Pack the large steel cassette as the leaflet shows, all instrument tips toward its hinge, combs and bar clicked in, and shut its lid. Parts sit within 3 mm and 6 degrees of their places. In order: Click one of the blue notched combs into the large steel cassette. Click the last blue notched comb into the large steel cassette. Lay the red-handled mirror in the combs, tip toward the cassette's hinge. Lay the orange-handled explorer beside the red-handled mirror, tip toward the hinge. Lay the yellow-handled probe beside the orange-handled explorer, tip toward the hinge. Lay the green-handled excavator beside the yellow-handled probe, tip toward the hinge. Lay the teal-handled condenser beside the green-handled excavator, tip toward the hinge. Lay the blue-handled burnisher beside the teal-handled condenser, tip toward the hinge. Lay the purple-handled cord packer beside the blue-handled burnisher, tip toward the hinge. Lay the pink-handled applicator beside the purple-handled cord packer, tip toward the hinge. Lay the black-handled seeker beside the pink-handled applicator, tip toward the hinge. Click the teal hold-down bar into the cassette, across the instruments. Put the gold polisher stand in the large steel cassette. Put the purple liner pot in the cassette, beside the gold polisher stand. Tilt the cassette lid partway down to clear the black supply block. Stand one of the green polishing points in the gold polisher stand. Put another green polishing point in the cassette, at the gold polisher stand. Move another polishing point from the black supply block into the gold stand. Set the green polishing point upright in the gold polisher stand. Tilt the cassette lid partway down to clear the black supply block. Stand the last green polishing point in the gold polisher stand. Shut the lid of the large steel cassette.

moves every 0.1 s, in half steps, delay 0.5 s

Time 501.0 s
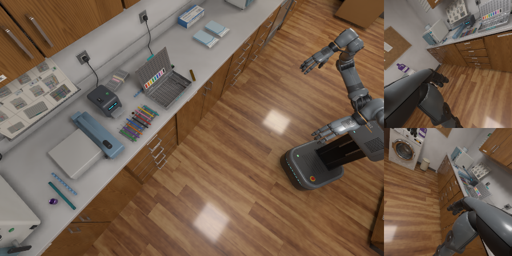C563 R700716468500600500407500463096t517487622i529606624m506607625r482607621e778734501 L678707353500600500593500536096t517513622i529394623m506393625r482393621e768699320

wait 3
Re504498501 Le499496494
hold
Re509494504 Le499490487
Re511492504 Le499488484
Re511490504 Le498486481
R502502500e511490504 L500504500e498486483
Re513488505 L500502500e499484484
R500502500e515486505 Le498482481
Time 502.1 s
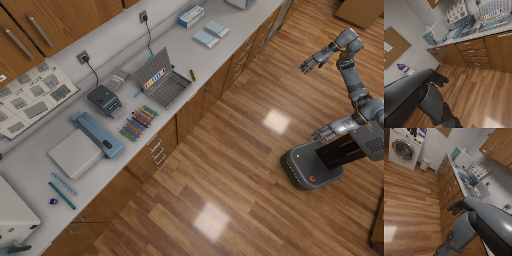C563 R700716468500600500407500463096t517487622i529606624m506607625r482607621e778734501 L678707353500600500593500536096t517513622i529394623m506393625r482393621e768698319

Re515484505 Le498482481
Re516484503 Le498480481
Re518482504 Le498478481
Re520480504 Le496476481
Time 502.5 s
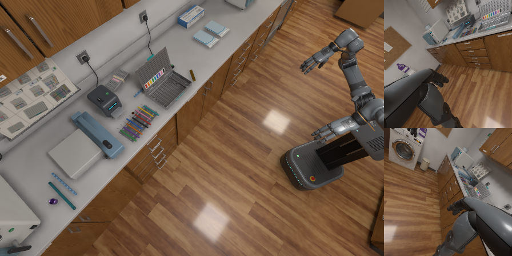C563 R700716468500600500407500463096t517487622i529606624m506607625r482607621e781732502 L678707353500600499593500536096t517513622i529394623m506393625r482393621e768695316

Re520478504 Le496474481
Re520478504 Le498474481
Re520478502 Le498474483
Re520478502 Le497474485
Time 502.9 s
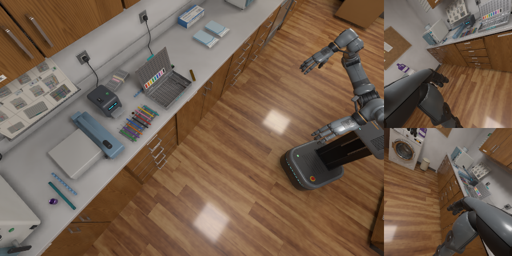C563 R700716468500600500407500463096t517487622i529606623m506607625r482607621e784728503 L678707353500600499593500536096t517513622i529394623m506393625r482393621e767691312

Re520476502 Le497474485
R502500498e520476502 Le497474485
R502500498e520476500 Le497474487
Re518474500 L500502500e497474487
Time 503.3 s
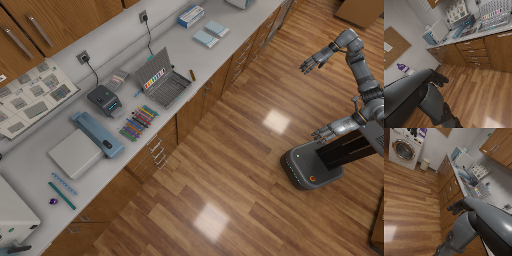C563 R700716468500600500407500463096t517487622i529606623m506607625r482607621e788723503 L678707353500600500593500536096t517513622i529394623m506393625r482393621e767685308

Re518474500 Le496474489
Re518474500 Le496476489
Re516474499 Le496476489
Re516472499 Le496474491
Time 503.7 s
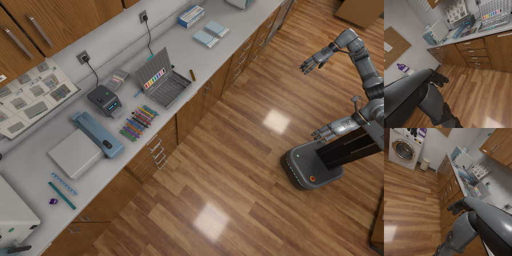C563 R700716468500600500407500463096t517487622i529606623m506607625r482607621e792718504 L678707353500600500593500536096t517513622i529394623m506393625r482393621e766680304

Re519470498 Le496474491
Re517470498 Le496474491
Re517468498 L500500498e495472493
Re517468498 Le497472493
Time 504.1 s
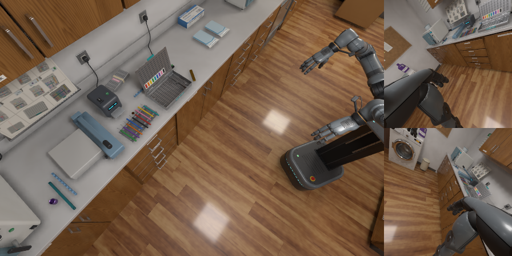C563 R700716468500600500407500463096t517487622i529606623m506607625r482607621e796712504 L678707353500600500593500536096t517513622i529394623m506393625r482393621e765674302

Re517468498 Le495474495
R502500498e515468497 Le495474495
Re515466497 Le495474495
Re515464497 Le495474495
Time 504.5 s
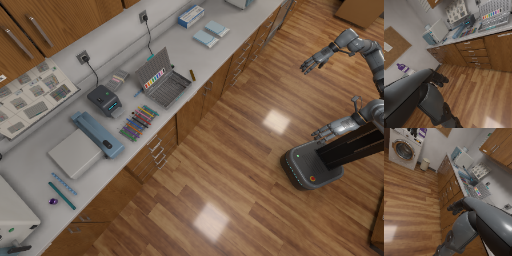C563 R700716468500600500407500463096t517487622i529606623m506607625r482607621e800706503 L678707353500600500593500536096t517513622i529394623m506393625r482393621e764668300

Re513464497 L500500500e495474497
Re513462499 Le495472497
Re513460499 Le495472497
Re511464498 Le497476497
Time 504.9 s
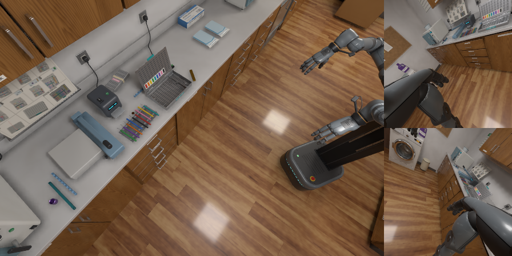C563 R700716468500600500407500464096t517487622i529606623m506607625r482607621e803699503 L678707353500600500593500536096t517513622i529394623m506393625r482393621e764662298

Re507472497 Le496480499
R500498500e506476499 Le496484499
Re504478499 Le498484500
Re504480499 L500498500e498486500
